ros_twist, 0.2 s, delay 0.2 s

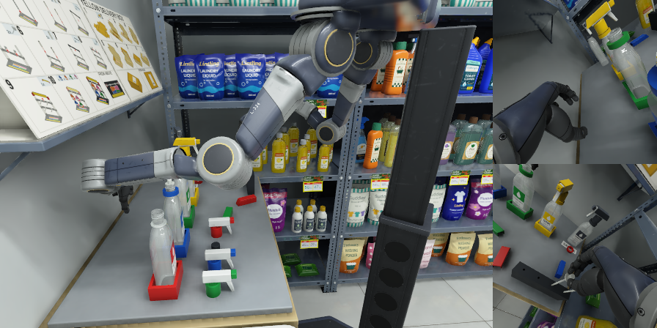R 540 -173 241, 0 0 -100, 77 64 1, 8, tips 15 37 125, 24 58 126, 7 61 126, -10 40 63, -21 39 57. L 587 403 171, 27 -21 -94, -75 57 -34, 57, tips 15 -11 125, 24 -83 126, 6 -83 126, -10 -40 66, -21 -39 59. Base. Camera -134 768 563, 55 -75 -36, -81 -59 -1

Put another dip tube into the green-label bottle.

right_twist: {linear: {x: -0.001, y: 0.004, z: 0.194}, angular: {x: 0.00, y: 0.00, z: 0.00}}
right_gripper: {position: 0.000}
right_thumb: {thumb_x: 0.000, thumb_y: -0.008, thumb_z: -0.001}
right_index: {index_x: 0.000, index_y: 0.000, index_z: 0.000}
right_middle: {middle_x: 0.000, middle_y: 0.000, middle_z: 0.000}
right_ring: {ring_x: 0.000, ring_y: 0.000, ring_z: -0.009}
right_little: {little_x: 0.000, little_y: 0.000, little_z: 0.000}
left_twist: {linear: {x: 0.000, y: 0.000, z: 0.000}, angular: {x: 0.00, y: 0.00, z: 0.00}}
left_gripper: {position: 0.057}
left_thumb: {thumb_x: 0.000, thumb_y: 0.000, thumb_z: 0.000}
left_index: {index_x: 0.000, index_y: 0.000, index_z: 0.000}
left_middle: {middle_x: 0.000, middle_y: 0.000, middle_z: 0.000}
left_ring: {ring_x: 0.000, ring_y: 0.000, ring_z: 0.000}
left_little: {little_x: 0.000, little_y: 0.000, little_z: 0.000}
cmd_vel: {linear: {x: 0.000, y: 0.000}, angular: {z: 0.00}}
